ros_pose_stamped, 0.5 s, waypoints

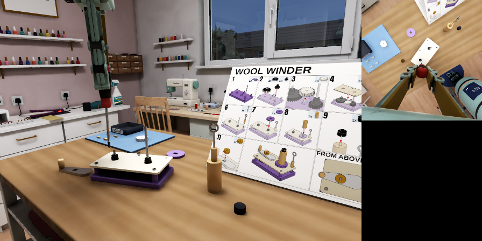R 605 147 253, 0 0 -100, -77 -64 0, 31. Base. Camera 208 -296 270, 84 49 -22, 50 -87 -4
pose: {position: {x: 0.6048, y: 0.1466, z: 0.2528}, orientation: {x: 0.906, y: -0.424, z: 0.001, w: 0.001}}
gripper: {position: 0.0306}
base: {forward: 0.0000, left: 0.0000, turn_left: 0.000}

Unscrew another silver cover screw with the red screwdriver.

pose: {position: {x: 0.5896, y: 0.1577, z: 0.2489}, orientation: {x: 0.666, y: -0.746, z: 0.000, w: -0.001}}
gripper: {position: 0.0003}
base: {forward: -0.0005, left: 0.0002, turn_left: 0.000}
